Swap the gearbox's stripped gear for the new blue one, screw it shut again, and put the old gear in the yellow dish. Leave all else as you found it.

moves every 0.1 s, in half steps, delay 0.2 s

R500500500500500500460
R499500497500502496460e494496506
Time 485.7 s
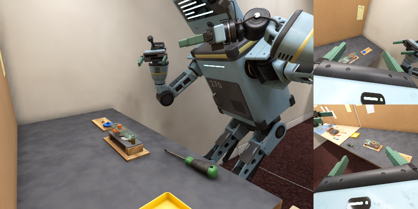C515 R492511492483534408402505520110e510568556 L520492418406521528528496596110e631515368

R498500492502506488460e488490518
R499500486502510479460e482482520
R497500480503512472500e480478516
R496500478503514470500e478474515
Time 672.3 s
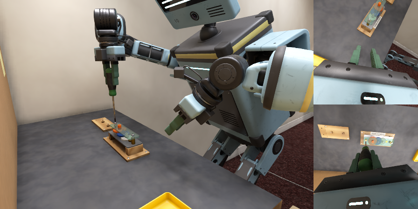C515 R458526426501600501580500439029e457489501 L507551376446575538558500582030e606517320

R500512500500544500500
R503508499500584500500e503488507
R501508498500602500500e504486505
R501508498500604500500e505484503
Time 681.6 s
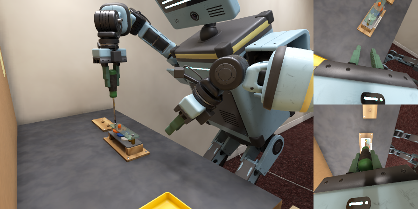C515 R458527426499600501566500575029e471462501 L507551376446575538558500582030e606517320

R499500502500400500500
R500500500500398500500
R500498500500396500500
R500500500500396500500
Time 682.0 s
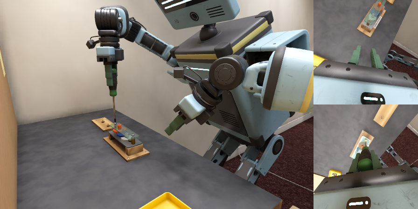C515 R458526426499600500510500599029e465470503 L507551376446575538558500582030e606517320

R500502500500396500500
R500500500500396500500e490518501
R500500500500396500500
R500500500500394500500
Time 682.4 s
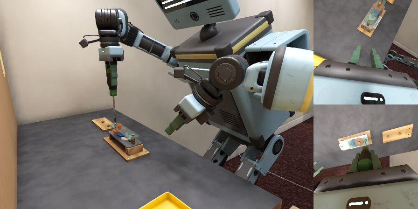C515 R458526426499600499429500570029e462477503 L507551376446575538558500582030e606517320

R498502499501396498500e497510498
R500500500500396500500
R501498498500396500500
R500498500500396500500
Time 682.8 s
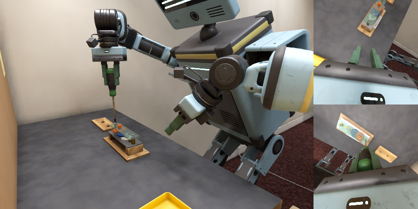C515 R458526426500600499400500498029e460480503 L507551376446575538558500582030e606517320

R502500501500396500500e495512497
R500500500500396500500
R501500498500394500500
R502502501500396500500
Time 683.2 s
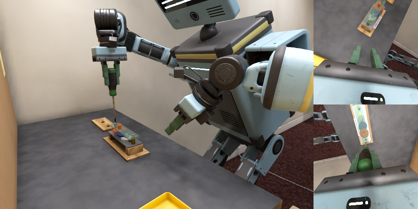C515 R458526426501600499425500434029e459483503 L507551376446575538558500582030e606517320

R500500500500396500500
R501500503500396500500e497510493
R503500499502396501500
R500498500500396500500
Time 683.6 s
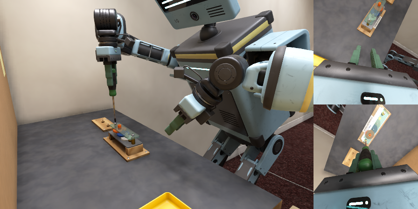C515 R458526426501600500505500400029e458488502 L507551376446575538558500582030e606517320

R500500500500396500500e500500500
R499500502500404500500e503486502
R500498500500440500500
R500500500500478500500
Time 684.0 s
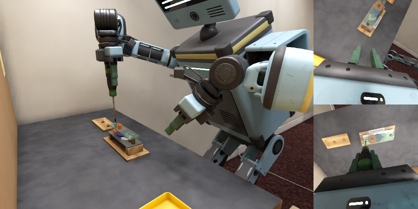C515 R458526426501600501573500432029e458488501 L507551376446575538558500582030e606517320

hold
hold
R500508500
R500516500500508500500
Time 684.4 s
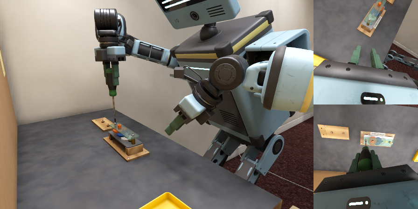C515 R458526426501600501580500440029e458488501 L507551376446575538558500582030e606517320

R500514500500544500500
R500506500500584500500
R500506500500602500500e504486505
R500506500500604500500
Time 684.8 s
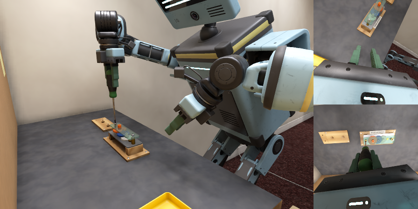C515 R459527426500600500556500417029e458488502 L507551376445575538558500582030e606517320

R500506500500606500500
R500506500500606500500e505484503
R498506499501606498500
R498506499501606498500
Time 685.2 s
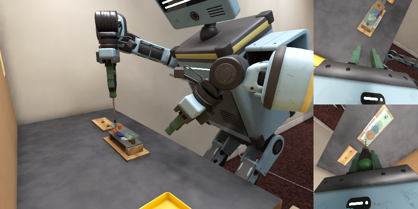C515 R459527426500600499480500402029e459484503 L507551376446575538558500582030e606517320

R500506500500606500500e507480507
R500506500500606500500
R500506500500606500500
R500506500500606500500e509480501
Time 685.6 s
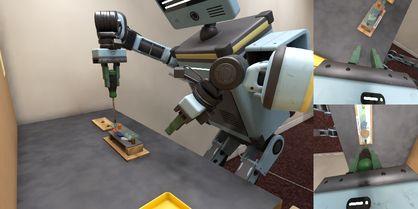C515 R458528426500600499416500446029e460480503 L507551376445574538558500582030e606517320

R500506500500604500500
R500506500500604500500
R500506500500606500500e513476499
R500506500500606500500
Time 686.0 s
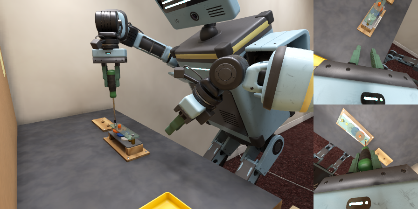C515 R458528426499600499401499512029e462476504 L507551376446575538558500582030e606517320

R500506500500606500500
R500506500500606500500e514476497
R500506500500606500500
R500506500500606500500
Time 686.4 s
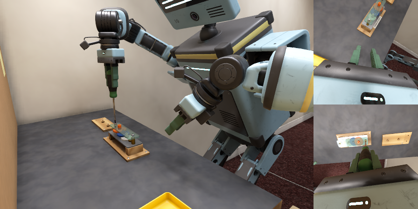C515 R458528426499600500448500586029e465470503 L507551376445575538558500582030e606517320

R500506500500606500500e519474493
R500506500500604500500
R500506500500602500500
R500506500500598500500e508490496
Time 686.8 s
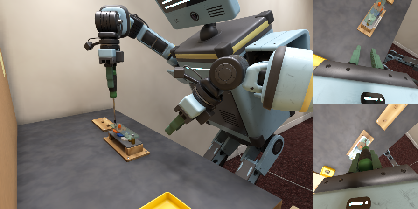C515 R458528426499600501525500597029e469464502 L507551376446575538558500582030e606517320

R500506500500564500500
R500506500500524500500
hold
hold
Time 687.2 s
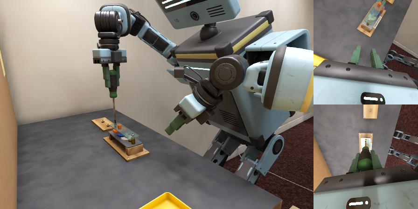C515 R458528426499600501567500575029e471463501 L507551376445575538558500582030e606517320

R500498500e493508503
R500490500500492500500e487518506
R500490500500456500500e471540507
R499494502500418500500e467548507
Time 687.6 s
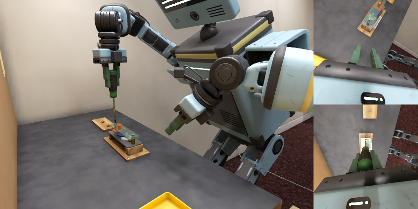C515 R458527426499600501565500576029e469464502 L507551376446575538558500582030e606517320

R497498501500400500500
R500500500500396500500
R501500498500396500500
R500500500500396500500
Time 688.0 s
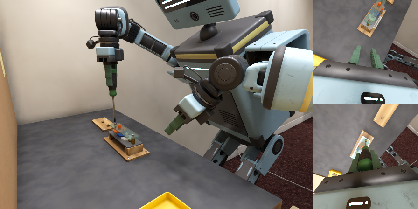C515 R458526426498600500500500600029e464473503 L507551376446575538558500582030e606517320

R499500502500396500500e490518501
R500500500500396500500
R501500498500396500500
R501500498500394500500e496510499
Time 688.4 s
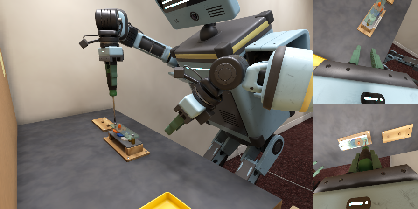C515 R458526426499600499429500570029e461478504 L507551376446575538558500582030e606517320

R500500500500394500500
R501500498502396501500
R503500499502396501500e494516494
R502500501500396500500
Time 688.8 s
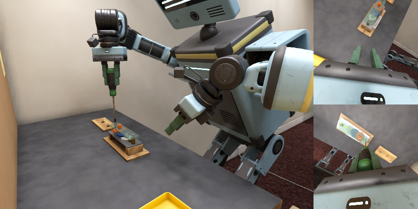C515 R458526426500600499400499497029e460481503 L507551376446575538558500582030e606517320

R498500499501396498500
R498500499501396498500
R502500501500398500500e497510498
R502500501500396500500
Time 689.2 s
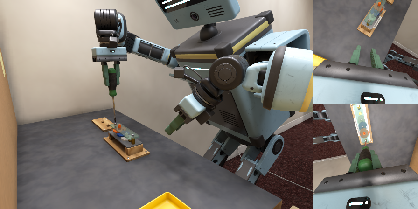C515 R458526426501600499432500427029e458485502 L507551376446575538558500582030e606517320

R502500501500396500500
R502500501500394500500
R499500502500396500500
R498500499501396498500e502496497
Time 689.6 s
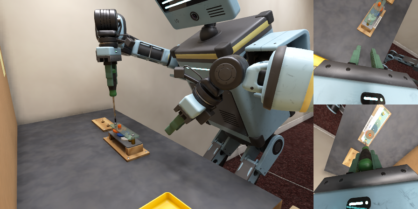C515 R459526426501600500505500400029e457489502 L507551376446575538558500582030e606517320

R500500500500396500500e504486498
R500498500500402500500
R499500502500438500500
hold
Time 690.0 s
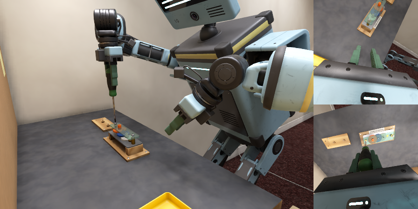C515 R458526426501600501573500432029e458488501 L507551376445574538558500582030e606517320

hold
hold
R501498498500500500500
R501500498
R501510498
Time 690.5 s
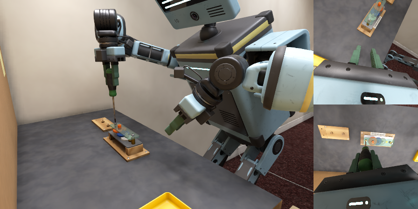C515 R458526426501600501579500439029e457489501 L507551376446575538558500582030e606517320

R500516500500506500500
R500512500500544500500
R500508500500584500500e503488507
R501508498500602500500e504484505
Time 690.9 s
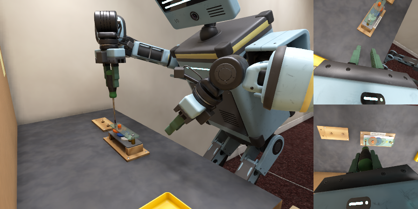C515 R458528426501600501576500434029e457490501 L507551376445575538558500582030e606517320

R501508498500606500500e503488507
R501508498500606500500e504486505
R501508498500606500500e505484503
R498508499501606498500e504488505
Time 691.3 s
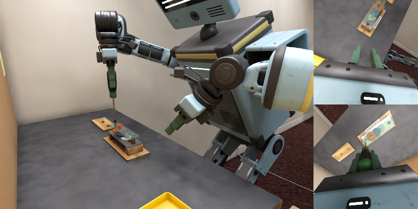C515 R459528426501600500510500400029e458486502 L507551376445575538558500582030e606517320

R497508501499606497500e504486505
R500508500500606500500
R500508500500606500500
R500508500500606500500
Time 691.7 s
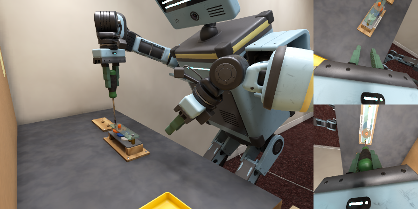C515 R458528426501600499435500424029e459483503 L507551376445575538558500582030e606517320

R500508500500606500500e509480501
R503508499500604500500e510478499
R498508499501606498500e510480499
R497508501499606497500e510480499
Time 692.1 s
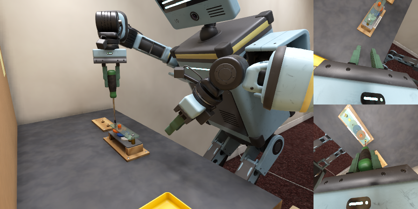C515 R458528426499600499400499503029e461477503 L507551376446575538558500582030e606517320

R501508503498606499500
R502508501500606500500
R501508498501606498500
R499508497501604498500e514476493
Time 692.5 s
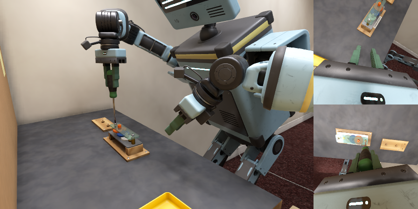C515 R458528426498600499433499574029e464473503 L507551376446575538558500582030e606517320

R503508499500606500500e516474494
R501508498500606500500e517476497
R502506501498606499500e516478494
R500506500498606499500
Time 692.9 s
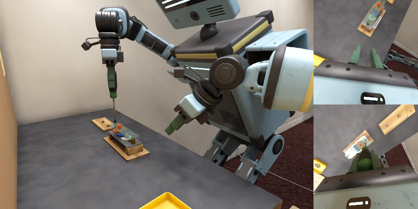C515 R458528426498600501496499600029e466468502 L507551376445575538558500582030e606517320

R502506501498598499500
R501506498500560500500
R501506498500522500500
hold
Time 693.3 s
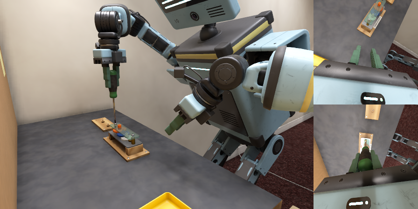C515 R458528426499600501565500576029e471463501 L507551376446575538558500582030e606517320

hold
R500498500
R503490499500494500500e492508504
R503490499500456500500e471538512
R498496499501416498500e466548511
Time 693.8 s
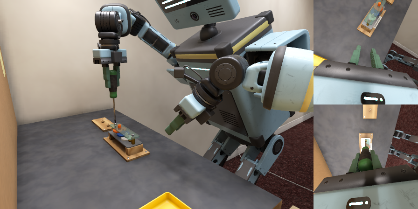C515 R458528426499600502566500575029e471463501 L507551376446575538558500582030e606517320

R496500499501400498500
R498498499500398500500
R500500500500398500500
R500500500500396500500
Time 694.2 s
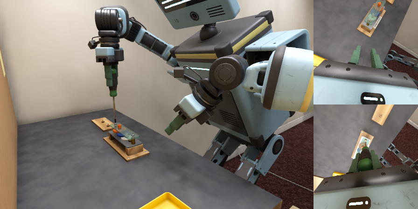C515 R458526426499600501519499598029e465471502 L507551376446575538558500582030e606517320

R500500500500396500500
R500500500500394500500e492516502
R501500498500396500500
R501500498500396500500
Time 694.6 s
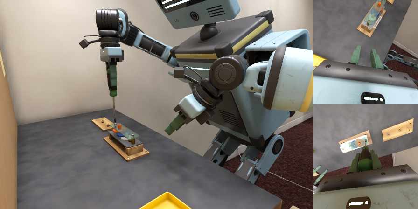C515 R458526426498600500444499583029e462476503 L507551376446575538558500582030e606517320

R500500500501396498500e496510499
R500500500500396500500
R501500498500396500500
R502502501500396500500
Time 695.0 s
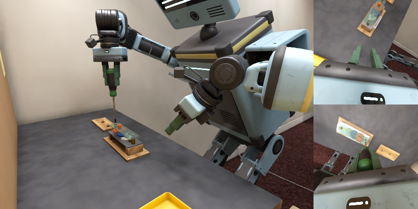C515 R458526426500600499400500508029e460480503 L507551376446575538558500582030e606517320

R502500501500396500500e493518496
R501500503500394500500
R500498500500396500500
R501500498502396501500e497512493
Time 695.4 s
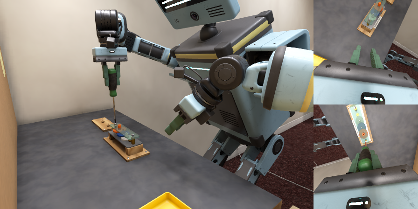C515 R459526426501600498425499434029e458485503 L507551376446575538558500582030e606517320

R503500499502396501500
R500500500501396498500
R498500499501396498500
R500500500500394500500e498512496
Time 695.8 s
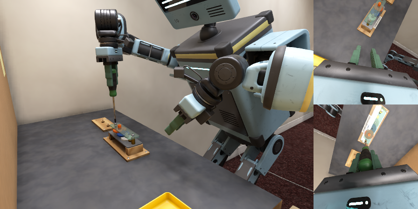C515 R459526426501600500495500400029e458488501 L507551376445575538558500582030e606517320

R502500501500394500500e502496501
R501498503500402500500e503488502
R499498502500440500500
hold
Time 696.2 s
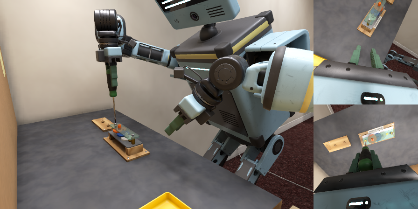C515 R459527426501600501561500420029e457489501 L507551376446575538558500582030e606517320

hold
R501500498500500500500
hold
R500508500
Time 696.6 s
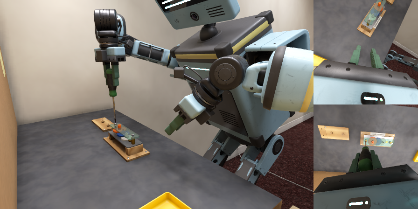C515 R459526426501600501579500439029e458488501 L507551376446575538558500582030e606517320

R498516499500506500500
R498514499500542500500
R501508498500580500500e502490504
R499508497500598500500e503486509
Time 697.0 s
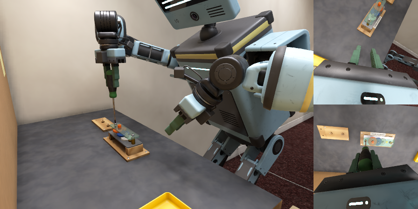C515 R459528426501600501578500438029e457489501 L507551376446575538558500582030e606517320

R500508500498598499500e503486507
R500508500498580499500
R501508498500562500500
R501508498500552500500
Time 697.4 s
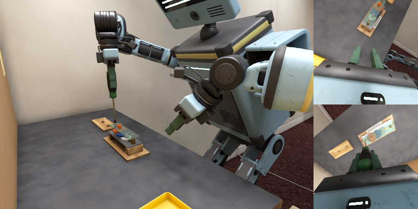C515 R459528426501600500516500401029e458485502 L507551376446575538558500582030e606517320

R499508502498550499500
R500508500498550499500
R498508496501552498500
R499508497501552498500
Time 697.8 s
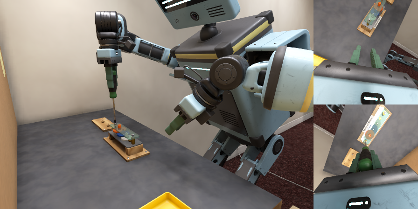C515 R459528426501600499476499403029e459484503 L507551376445574538558500582030e606517320

R501508498500550500500e503490502
R499508502498550499500e504486505
R499508502498552499500e502492504
R501508498500552500500
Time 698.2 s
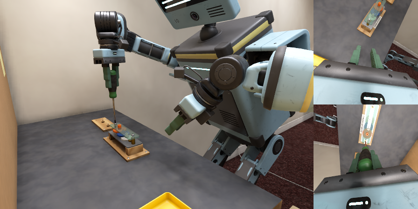C515 R458528426501600499446500416029e459482503 L507551376446575538558500582030e606517320

R501508498500550500500
R501508498500538500500
R499508502498526499500
R499508502498520499500
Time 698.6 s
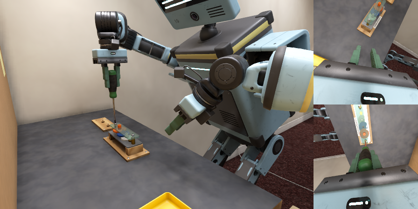C515 R458528426500600499417499444029e460480503 L507551376446575538558500582030e606517320

R500500500500494500500
hold
hold
hold
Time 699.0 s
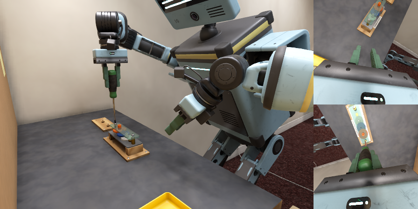C515 R459528426500600498415499447029e460480504 L507551376446575538558500582030e606517320

hold
R500494500
R499486497501498498500
R503474492501484498500
R510468485500470500500
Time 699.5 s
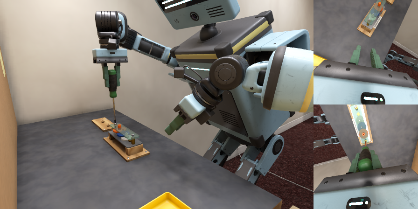C515 R458526426500600499416500446029e460480503 L507551376446575538558500582030e606517320

R528478461500464500500
R545494439500462500500
R554504426500462500500
R555504421500462500500
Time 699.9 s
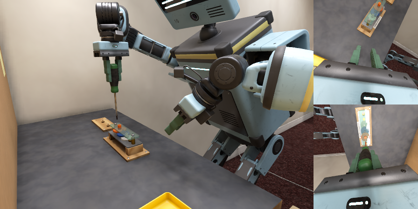C515 R464522418501600499432500426029e463479494 L507551376446575538558500582030e606517320

R552502424500462500500e534500424
R547502433500462500500e534500434
R537502448500462500500
R523502469498460499500
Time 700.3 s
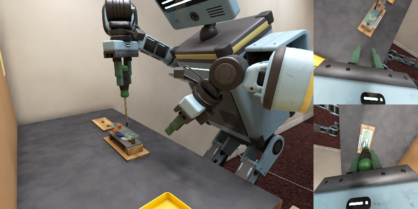C515 R474523403501600500454500411029e468480481 L507551376446575538558500582030e606517320

R512500486498442499500
R505500496500426500500
R502500501500418500500
R500500500500416500500
